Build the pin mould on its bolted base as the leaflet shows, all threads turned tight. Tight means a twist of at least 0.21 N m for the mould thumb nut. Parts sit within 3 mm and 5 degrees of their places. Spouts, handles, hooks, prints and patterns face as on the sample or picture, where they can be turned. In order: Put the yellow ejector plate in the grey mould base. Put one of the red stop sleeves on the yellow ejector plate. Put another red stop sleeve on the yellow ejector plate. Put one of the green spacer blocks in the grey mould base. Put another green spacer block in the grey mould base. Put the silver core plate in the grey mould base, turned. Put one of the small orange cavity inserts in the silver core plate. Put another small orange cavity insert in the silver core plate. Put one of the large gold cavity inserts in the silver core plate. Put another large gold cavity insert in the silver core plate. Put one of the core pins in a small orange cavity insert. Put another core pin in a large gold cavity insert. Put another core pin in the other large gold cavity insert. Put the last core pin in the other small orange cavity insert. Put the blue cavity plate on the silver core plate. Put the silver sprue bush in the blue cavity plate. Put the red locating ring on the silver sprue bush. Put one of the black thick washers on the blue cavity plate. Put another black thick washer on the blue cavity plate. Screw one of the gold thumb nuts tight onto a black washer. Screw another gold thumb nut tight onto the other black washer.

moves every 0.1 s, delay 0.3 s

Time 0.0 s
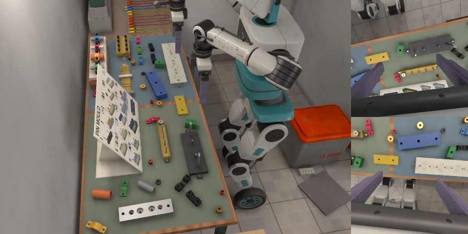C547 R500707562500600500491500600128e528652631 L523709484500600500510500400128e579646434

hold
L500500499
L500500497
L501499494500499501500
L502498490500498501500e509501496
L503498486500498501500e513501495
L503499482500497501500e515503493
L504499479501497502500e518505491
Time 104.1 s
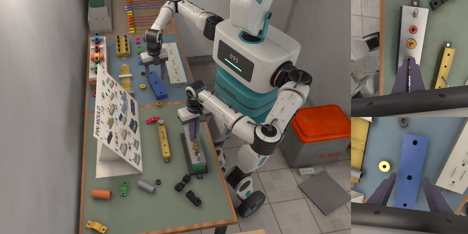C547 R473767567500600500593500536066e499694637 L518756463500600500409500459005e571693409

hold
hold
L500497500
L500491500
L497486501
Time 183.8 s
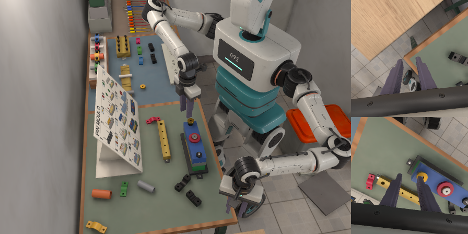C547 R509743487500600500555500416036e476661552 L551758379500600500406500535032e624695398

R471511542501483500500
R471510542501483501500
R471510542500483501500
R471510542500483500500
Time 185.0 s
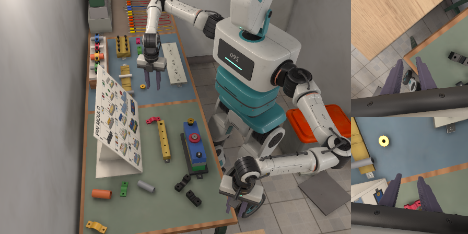C547 R470756543500600500598499480039e480681617 L551758379500600500406500535032e624695398

R483520525501487500500
R489521515500490501500
R494517507500493501500
R498511502
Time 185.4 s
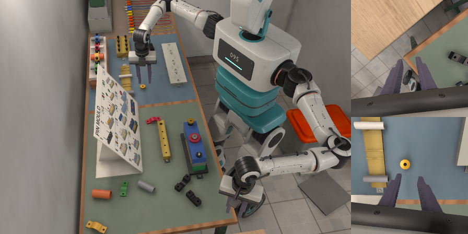C547 R459763560501600500600499505039e489688628 L551758379500600500406500535032e624695398

R500505500500499500500
R500501500500499500500
hold
hold
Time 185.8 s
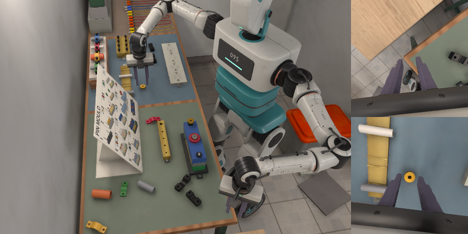C547 R456771564500600500599500516039e490690630 L551758379500600500406500535032e624695398

R500502499
R500506500500499501500
R500510500500498500500
R501513500500498500500
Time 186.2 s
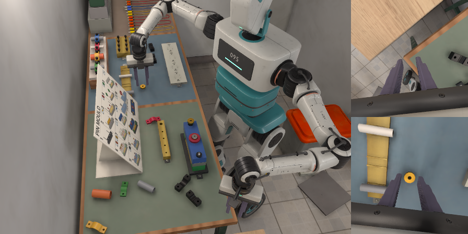C547 R455771565500600500599500517039e490690630 L551758379500600500406500535032e624695398

R500511500500498500500
R500506500
R500503500
hold
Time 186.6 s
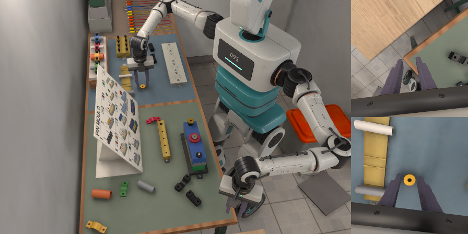C547 R456775564500600500598500519039e490690629 L551758379500600500406500535032e624695398

hold
R500500500500500500461
hold
hold
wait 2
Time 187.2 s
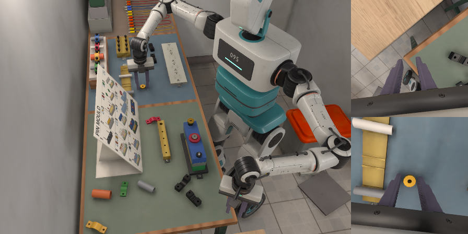C547 R456776564500600500598500520039e489690629 L551758379500600500406500535032e624695398

hold
R500499500
R500494500500499500500
R500488499500498500500
R502478496500494500500
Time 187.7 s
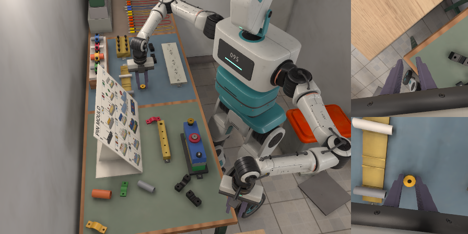C547 R456776564500600500598500520028e489690629 L551758379500600500406500535032e624695398

R504470491500489500500
R508468481500485500500
R512470470501483500500e484486482
R516478461501482500500e478482474
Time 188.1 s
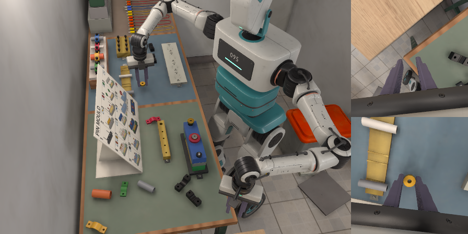C547 R456769563500600500596500527028e490690629 L551758379500600500406500535032e624695398

R517486457500482500500e477481468
R518490455499483499500e478482466
R519491455499483499500
R519491455499482500500
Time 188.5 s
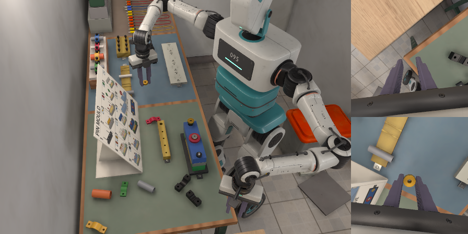C547 R463757546499600501584500554028e481682619 L551758379500600500406500535032e624695398

R518491455499482500500
R518491455500483499500
R518491455500483500500e490485454
R518490455499482500500
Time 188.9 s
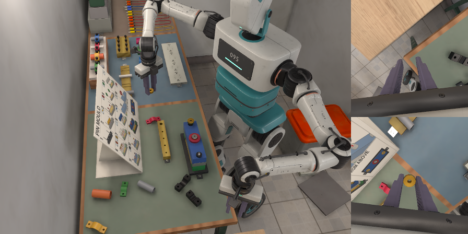C547 R470754529499600500569500573028e474677606 L551758379500600500406500535032e624695398

R518490455499482500500 L500500500
R518491455499482500500
R518491455499482500500
R518491455499483500500
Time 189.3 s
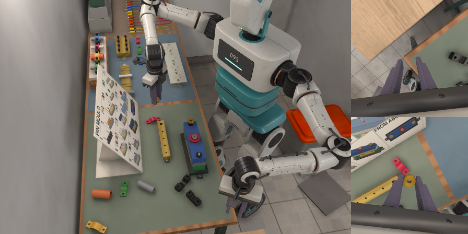C547 R479749506500600501543500590028e469670579 L551758379500600500406500535032e624695398

R518491456499483500500e508493455
R517491457500483500500
R517491459499484500500
R514493466499487500500
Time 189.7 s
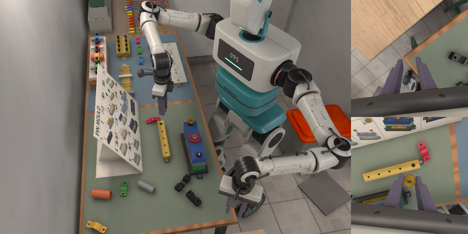C547 R487746489500600500521500598028e470669564 L551758379500600500406500535032e624695398

R511494473499489500500
R507497482499493500500
R504498490500496500500
hold
